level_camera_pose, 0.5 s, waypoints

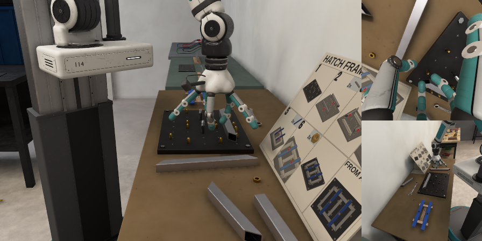R 92 292 788, 0 100 0, 32 0 95, 43, tips 0 -30 146, 112 -36 129, 17 24 147, -17 24 146, -112 -36 129. Base. Camera 1255, 0 34 94, 100 1 0
R523573447500600500532500595043t500500500i500500500m500500500r500500500l500500500 B500500500

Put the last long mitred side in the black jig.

R517577429500600500488500599043i499500501r499501499l501500501
